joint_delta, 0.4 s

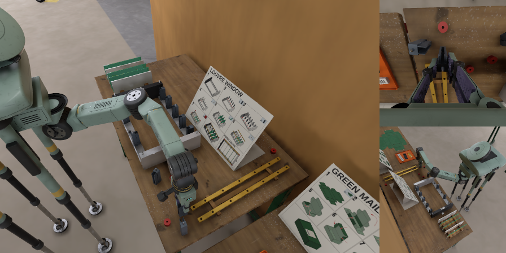R joints 22 107 90 72 75 95 87, 543 -521 88, 1 -1 -100, 2 100 -1, 21. Torso joints 607. Base. Camera 390 -849 871, 32 61 -72, 88 -47 0

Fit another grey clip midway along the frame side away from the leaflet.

R344561458656429501169479 B500500500
